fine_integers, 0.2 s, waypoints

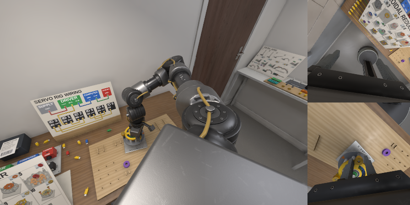R 365 -377 129, 0 0 -100, -28 96 0, 31. L 521 359 445, 0 0 -100, 0 -100 0, 110. Base. Head -60 42. Camera 92 -73 756, 37 -64 -67, -87 -50 0
36485,-37697,12889,4505,-31078,-23,3088,52133,35915,44504,31414,2,-9,11000,0,0,0,-10467,7319

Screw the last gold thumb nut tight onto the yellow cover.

36477,-37628,12873,12859,-28645,-30,3088,52139,35948,44486,31409,7,-6,11000,-4,-1,-2,-10462,7319
